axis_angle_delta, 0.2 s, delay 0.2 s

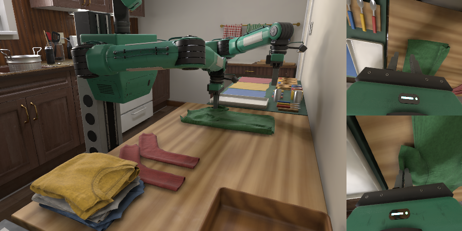R 464 184 14, 0 0 -100, 0 -100 0, 4. L 721 175 159, 0 0 -100, 2 -100 0, 32. Base. Camera 778 -946 352, -42 85 -32, 90 44 -1

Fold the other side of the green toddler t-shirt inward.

right position: 0.0 -0.2 -0.2; rotation: 0.80 0.60 0.03 0.5; gripper: 0.3
left position: 0.0 -0.2 -0.5
base: 0.0 0.0 0.0
